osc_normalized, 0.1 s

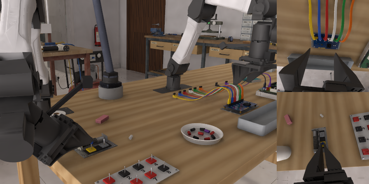R 369 -288 859, -8 64 -77, 99 12 0, 7. L 397 297 926, -2 0 -100, 5 100 0, 75. Camera 874 -530 1133, -76 59 -28, 61 79 1

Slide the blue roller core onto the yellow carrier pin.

[0.000, 0.001, -0.005, 0.000, 0.000, 0.000, 1.00, 0.000, 0.000, 0.000, 0.000, 0.000, 0.000, -1.00]
